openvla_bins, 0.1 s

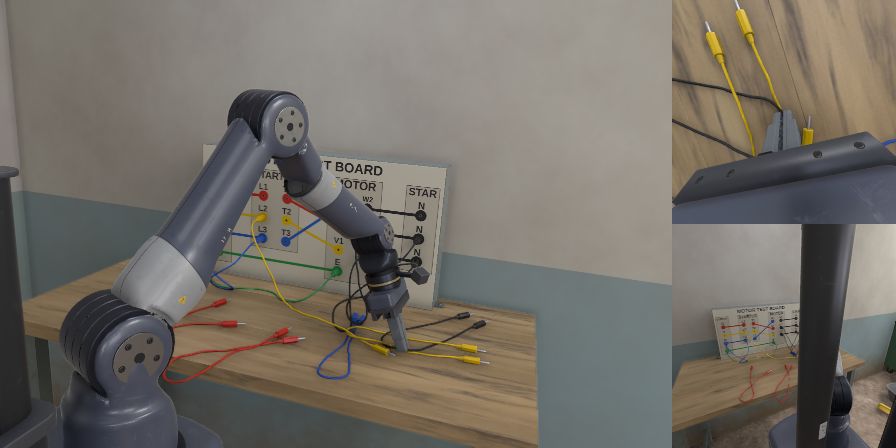R 129 237 1063, 27 96 12, -36 21 -91, 2. Base. Camera 503, 5 -97 -25

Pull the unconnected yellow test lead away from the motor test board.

128 128 128 128 128 128 1 128 128 128
